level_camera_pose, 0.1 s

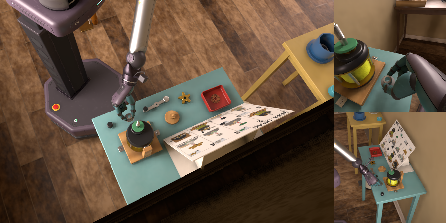R -30 1051 377, 34 77 -55, -85 0 -52, 9, tips 16 30 124, 16 63 125, 7 44 63, -10 41 57, -22 41 52. Base. Camera 1891, 11 93 36, 99 -12 0
R492763344534577445415500448009t500500500i500500500m500500500r500500500l500500500 B500500500

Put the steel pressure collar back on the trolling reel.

R493746343535576446416501446000t501517494i503482493m500501499l500501499
